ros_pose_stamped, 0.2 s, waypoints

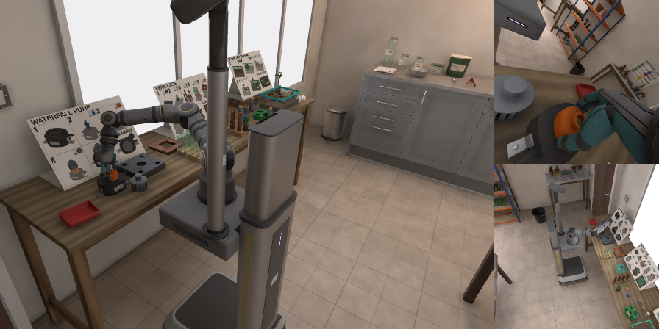R 483 147 72, 0 0 -100, -52 85 0, 49, tips 13 8 105, 19 70 105, 4 71 105. Base. Camera -547 782 770, 46 -74 -49, -83 -55 6
pose: {position: {x: 0.4830, y: 0.1466, z: 0.0721}, orientation: {x: 0.271, y: -0.962, z: 0.000, w: 0.002}}
gripper: {position: 0.0493}
thumb: {thumb_x: 0.0134, thumb_y: 0.0082, thumb_z: 0.1045}
index: {index_x: 0.0188, index_y: 0.0697, index_z: 0.1054}
middle: {middle_x: 0.0041, middle_y: 0.0706, middle_z: 0.1050}
base: {forward: 0.0000, left: 0.0000, turn_left: 0.000}

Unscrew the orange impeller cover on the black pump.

pose: {position: {x: 0.4836, y: 0.1461, z: 0.0727}, orientation: {x: 0.447, y: -0.895, z: 0.001, w: 0.002}}
gripper: {position: 0.0342}
thumb: {thumb_x: 0.0133, thumb_y: 0.0362, thumb_z: 0.0985}
index: {index_x: 0.0173, index_y: 0.0522, index_z: 0.1024}
middle: {middle_x: 0.0043, middle_y: 0.0601, middle_z: 0.1030}
base: {forward: 0.0000, left: 0.0001, turn_left: 0.000}
